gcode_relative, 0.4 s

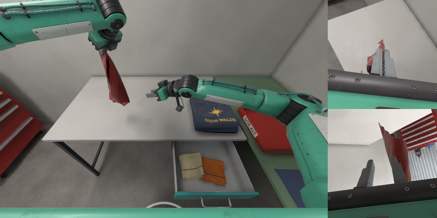R 617 64 1096, 41 77 -49, -85 52 11, 32. L 695 269 1270, 46 53 -71, 78 -62 4, 2. Base. Head 0 45. Camera 138 0 1469, 70 0 -71, 0 -100 0

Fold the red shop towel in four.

T1 G91 G1 X-0.8 Y26.7 Z-53.4 A5.3 B-7.7 C9.1 S29.4
T2 G91 G1 X-5.1 Y2.4 Z7.4 A7.9 B-4.7 C-5.3 S2.5
